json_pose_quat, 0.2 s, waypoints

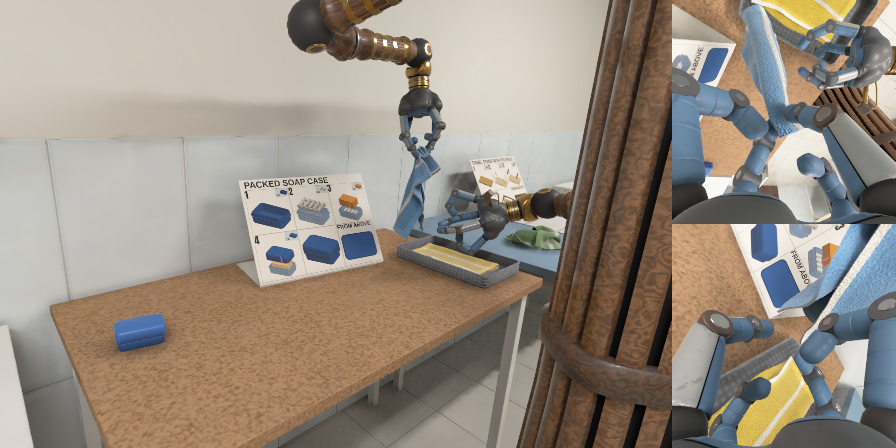R 501 257 965, 20 91 -35, 98 -22 0, 42, tips 0 -29 177, 34 0 132, 0 32 179, -34 0 132. L 535 337 1177, -22 -11 -97, 47 -88 -1, 4, tips 0 12 179, 34 0 132, 3 -12 179, -34 0 132. Base. Camera -696 476 1292, 96 8 -27, 9 -99 4
{"right": {"position": [0.501, 0.257, 0.965], "rotation": [0.354, -0.641, -0.516, -0.445], "gripper": 0.042, "thumb": [0.000, -0.029, 0.177], "index": [0.034, 0.000, 0.132], "middle": [0.000, 0.032, 0.179], "ring": [-0.034, 0.000, 0.132]}, "left": {"position": [0.535, 0.337, 1.177], "rotation": [0.025, 0.963, 0.242, -0.119], "gripper": 0.004, "thumb": [0.000, 0.012, 0.179], "index": [0.034, 0.000, 0.132], "middle": [0.003, -0.012, 0.179], "ring": [-0.034, 0.000, 0.132]}, "base": [0.000, 0.000, 0.000]}

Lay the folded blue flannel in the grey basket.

{"right": {"position": [0.500, 0.265, 0.963], "rotation": [0.350, -0.648, -0.502, -0.454], "thumb": [0.000, -0.030, 0.178], "middle": [0.000, 0.033, 0.179], "ring": [-0.035, 0.000, 0.132]}, "left": {"position": [0.538, 0.339, 1.177], "rotation": [0.025, 0.959, 0.257, -0.115], "gripper": 0.000, "thumb": [0.000, 0.008, 0.178], "middle": [0.000, -0.006, 0.176]}}
